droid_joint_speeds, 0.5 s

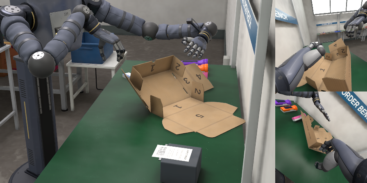R joints 69 21 -66 134 51 -97 62, 376 31 986, 1 6 -100, 81 59 4, 45, tips 15 17 124, 21 77 125, 4 77 125, -12 77 121, -27 79 109. L joints 52 42 -24 52 113 -100 -48, 561 310 945, -32 -57 -76, -51 78 -37, 48, tips 49 -85 64, 27 -143 97, 4 -153 102, -17 -145 97, -39 -125 83. Torso joints 648. Base. Camera 1456 -1183 1478, -57 73 -37, 79 61 -1

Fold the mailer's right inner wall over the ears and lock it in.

[0.38, -0.48, -0.37, -0.46, -0.11, -0.16, 0.90, 0.53, 0.000, 0.000, 0.000, 0.000, 0.000, 0.000, 0.000, 0.000, 0.000, 0.000, 0.000, 0.000, 0.000, 0.000, 0.000, -0.01, 0.00, 0.00, 0.00, 0.00, 0.01, -0.01, 0.49, 0.000, 0.000, 0.000, 0.000, 0.000, 0.000, 0.000, 0.000, 0.000, 0.000, 0.000, 0.000, 0.000, 0.000, 0.000, 0.007, 0.000, 0.000, 0.000]
